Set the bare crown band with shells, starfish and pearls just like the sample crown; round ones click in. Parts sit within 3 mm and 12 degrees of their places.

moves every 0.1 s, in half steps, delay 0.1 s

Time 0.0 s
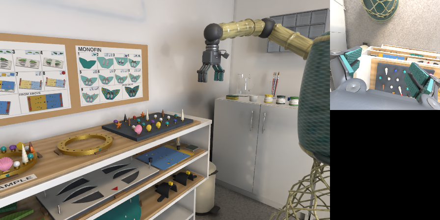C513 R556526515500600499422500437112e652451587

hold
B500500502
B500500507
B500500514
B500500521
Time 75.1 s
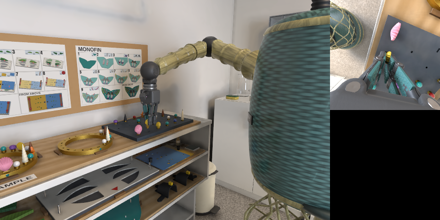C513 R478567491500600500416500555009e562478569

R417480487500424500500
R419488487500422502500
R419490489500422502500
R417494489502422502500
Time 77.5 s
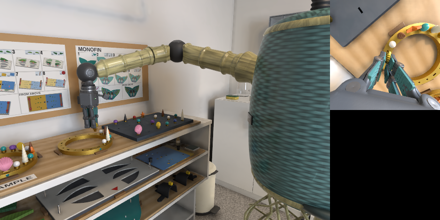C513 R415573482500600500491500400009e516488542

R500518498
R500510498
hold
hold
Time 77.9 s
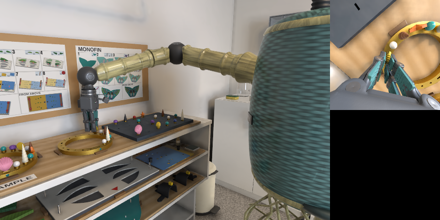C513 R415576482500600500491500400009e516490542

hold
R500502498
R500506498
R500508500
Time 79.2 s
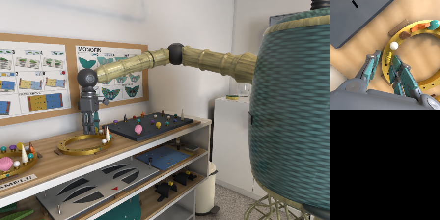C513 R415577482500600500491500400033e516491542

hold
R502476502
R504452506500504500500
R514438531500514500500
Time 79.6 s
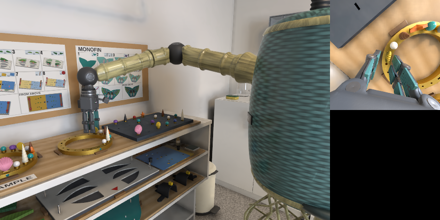C513 R415574483500600500490500400033e516490543

R523440560500526500500
R530454581500534500500
R531474585500536500500
R533488585500536500500
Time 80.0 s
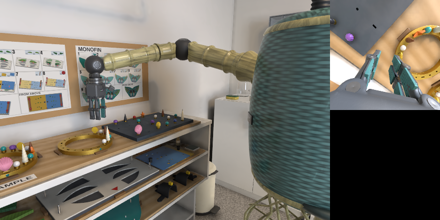C513 R421562499499600500467499406033e528484552

R533494585500536498500
R533502587500536498500
R530510581500534500500
R525522564500528500500
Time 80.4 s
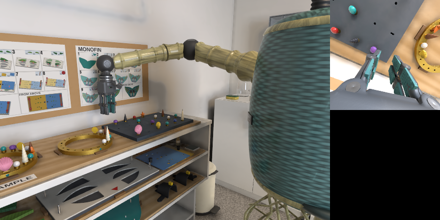C513 R427562516500600499445499416033e537484558

R518530546502520498500
R508528523502510498500
R504522506
R502514498
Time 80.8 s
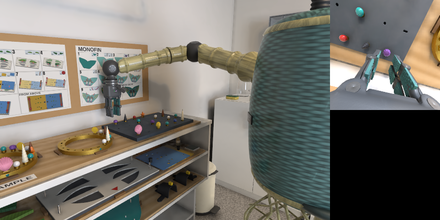C513 R431569524500600500435500424033e543487563

R500506498
hold
hold
hold
R498514498
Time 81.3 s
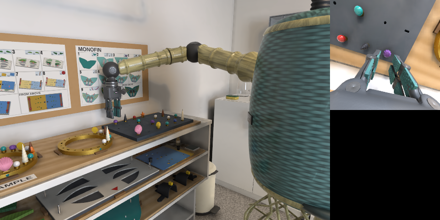C513 R431570524500600500435500424033e543487563

R496530496
R498534498
R498526500
R500516500
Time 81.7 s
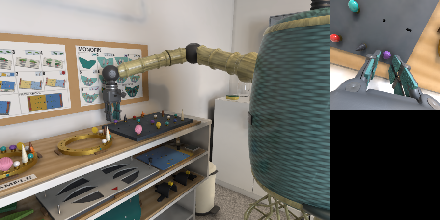C513 R430575524500600500435500424033e541489562

R500508498
hold
hold
hold
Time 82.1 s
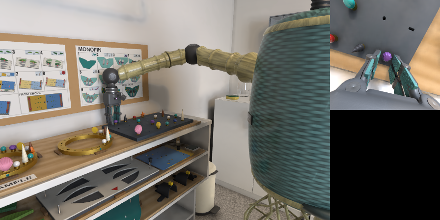C513 R430578524500600500435500424033e541490562

R500500498500500500467
hold
hold
R500498500
hold
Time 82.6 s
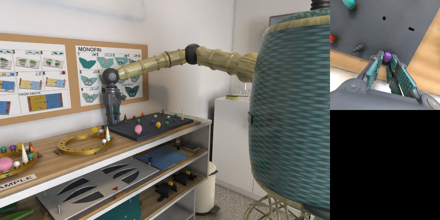C513 R430578524500600500435500424019e541490562

hold
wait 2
R500476498
R498454494500496500500e506490500
R485442467500484500500
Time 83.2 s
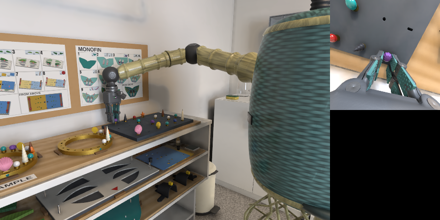C513 R430572524500600500436500423019e542489562

R469448437500470500500
R456460418502458500500
R453476408500452500500
R451488406500452500500
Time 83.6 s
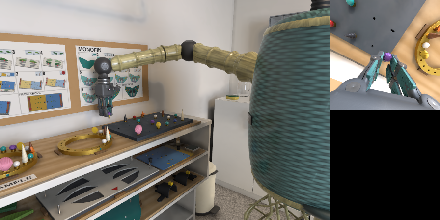C513 R421564507500600500461500408019e531485554

R451494408500452500500
R453500408500454500500
R455502412500456502500
R464508429500464502500
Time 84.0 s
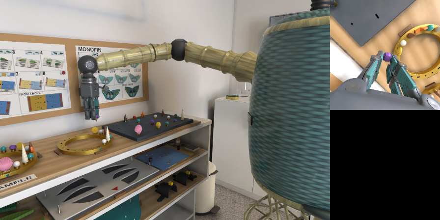C513 R412563490501600500491500400019e520485545

R472516446500472502500
R484518471500486502500
R495518490
R502512498
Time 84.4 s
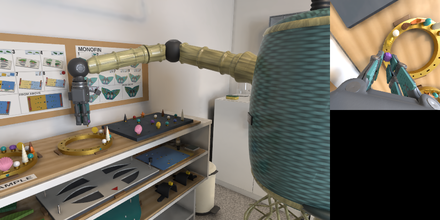C513 R407567480500600500508500400019e511487537

R502508500
hold
R500500502
hold
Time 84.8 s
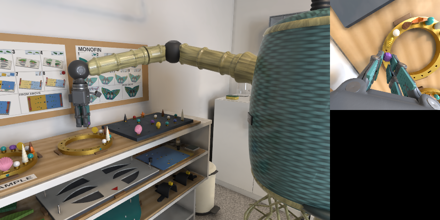C513 R407569480500600500508500400019e511488537

hold
R502510500
R502522500
R502528500
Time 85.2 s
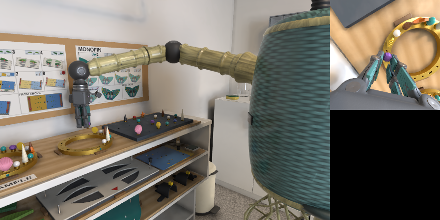C513 R407571480500600500508500400019e511489537

R502526500
R502520498
R500516498
R500510500
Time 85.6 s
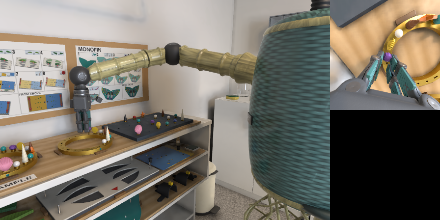C513 R407576480500600500508500400019e511491537

R500506500
hold
hold
hold
R500508500
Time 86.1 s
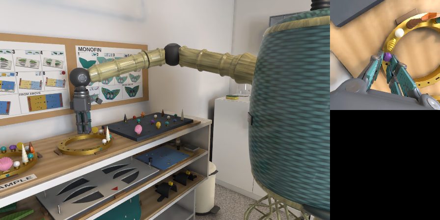C513 R407577480500600500508500400019e511492537

R500516500
R500516500
R500518500
R500518500
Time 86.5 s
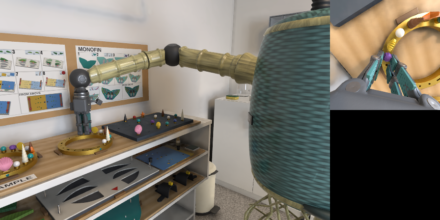C513 R407578480500600500508500400019e510492537

hold
R500508500
R500500500
R500494500
R500492500
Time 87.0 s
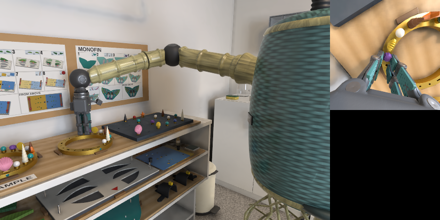C513 R407578480500600500508500400019e511492537

hold
R500494500
hold
hold
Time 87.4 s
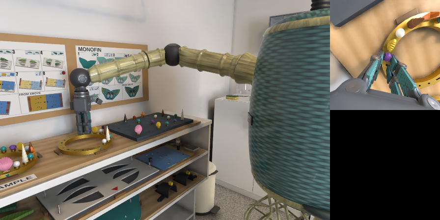C513 R407577480500600500508500400019e511492537

R500504500
R500508500
R500508500
hold
hold
